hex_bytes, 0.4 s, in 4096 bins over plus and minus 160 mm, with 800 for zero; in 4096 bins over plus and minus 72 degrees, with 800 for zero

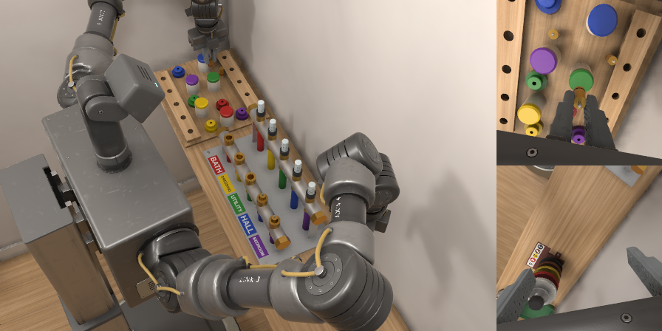R 206 1034 565, 0 100 0, 34 0 94, 110. L -131 1282 1340, 0 100 1, 90 -1 44, 14. Base. Camera 1422, -1 81 59, 100 1 0

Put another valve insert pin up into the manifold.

8008008008008008000002E771F6F5800800800F01800800800
